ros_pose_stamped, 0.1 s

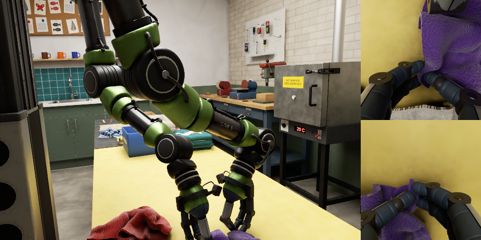R 419 -148 820, 0 0 -100, 95 30 0, 0, tips 0 -16 142, 12 -3 144, -12 -1 145. L 295 -171 819, 7 -1 -100, 19 -98 2, 0, tips 0 11 145, 12 -3 147, -12 -4 147. Base. Camera 96 -731 1227, 28 94 -17, 96 -29 -4
right_pose: {position: {x: 0.4189, y: -0.1479, z: 0.8196}, orientation: {x: 0.591, y: 0.807, z: 0.000, w: 0.002}}
right_gripper: {position: 0.0000}
right_thumb: {thumb_x: 0.0000, thumb_y: -0.0158, thumb_z: 0.1424}
right_index: {index_x: 0.0115, index_y: -0.0028, index_z: 0.1437}
right_middle: {middle_x: -0.0115, middle_y: -0.0012, middle_z: 0.1453}
left_pose: {position: {x: 0.2953, y: -0.1708, z: 0.8186}, orientation: {x: 0.995, y: 0.097, z: 0.036, w: 0.007}}
left_gripper: {position: 0.0000}
left_thumb: {thumb_x: 0.0000, thumb_y: 0.0112, thumb_z: 0.1448}
left_index: {index_x: 0.0115, index_y: -0.0031, index_z: 0.1474}
left_middle: {middle_x: -0.0115, middle_y: -0.0041, middle_z: 0.1468}
base: {forward: 0.0000, left: 0.0000, turn_left: 0.000}

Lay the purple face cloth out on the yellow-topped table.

right_pose: {position: {x: 0.4238, y: -0.1469, z: 0.8351}, orientation: {x: 0.636, y: 0.771, z: 0.023, w: 0.022}}
right_thumb: {thumb_x: 0.0000, thumb_y: 0.0031, thumb_z: 0.1338}
right_index: {index_x: 0.0115, index_y: -0.0162, index_z: 0.1355}
right_middle: {middle_x: -0.0115, middle_y: -0.0184, middle_z: 0.1355}
left_pose: {position: {x: 0.2951, y: -0.1652, z: 0.8302}, orientation: {x: 0.996, y: 0.083, z: 0.042, w: 0.003}}
left_thumb: {thumb_x: 0.0000, thumb_y: -0.0145, thumb_z: 0.1306}
left_index: {index_x: 0.0115, index_y: 0.0183, index_z: 0.1356}
left_middle: {middle_x: -0.0115, middle_y: 0.0167, middle_z: 0.1356}
base: {forward: 0.0000, left: -0.0001, turn_left: 0.000}
